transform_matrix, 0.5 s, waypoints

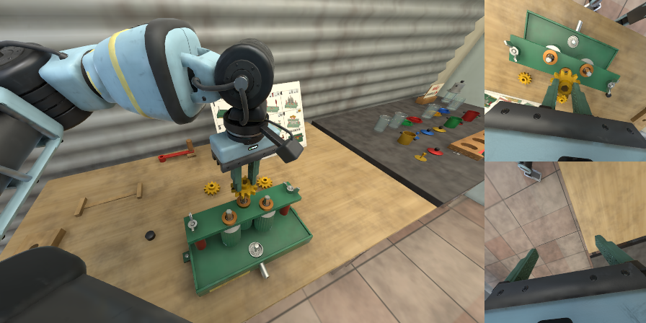R 491 -349 308, -1 -1 -100, 86 51 -1, 110. L 432 88 212, 1 1 -100, -73 69 0, 25. Base. Head 17 41. Camera 210 25 472, 72 22 -66, 29 -96 0
right matrix: -0.509 0.861 -0.010 0.491 0.861 0.509 -0.006 -0.349 0.000 -0.012 -1.000 0.308; gripper: 0.110
left matrix: -0.685 -0.728 0.006 0.432 -0.728 0.685 0.006 0.088 -0.008 0.000 -1.000 0.212; gripper: 0.025
base: 0.000 0.000 0.000
head: 0.299 0.719

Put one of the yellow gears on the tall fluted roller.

right matrix: -0.509 0.861 -0.010 0.490 0.861 0.509 -0.006 -0.349 0.000 -0.012 -1.000 0.308
left matrix: -0.685 -0.728 0.006 0.432 -0.728 0.685 0.006 0.088 -0.008 0.000 -1.000 0.203; gripper: 0.001
